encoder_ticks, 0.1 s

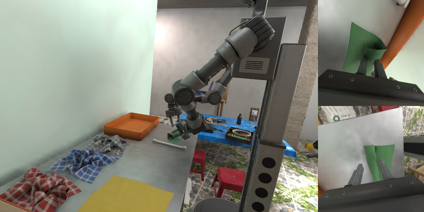R joints 20 -8 -20 68 18 -108 -89, 452 -109 51, -32 -1 -95, -95 -3 32, 46. L joints 48 6 -147 84 55 -63 4, 427 32 28, 76 -29 -59, 62 2 79, 19. Torso joints 916. Base. Camera 143 1082 452, 35 -91 -21, -92 -38 8
2277,1955,1822,2822,2256,814,1038,46,2597,2121,378,2999,2669,1326,2098,19,916,0,0,2048

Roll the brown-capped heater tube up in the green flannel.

2267,1956,1819,2822,2254,843,1041,46,2597,2121,380,2999,2667,1328,2099,16,916,0,0,2048
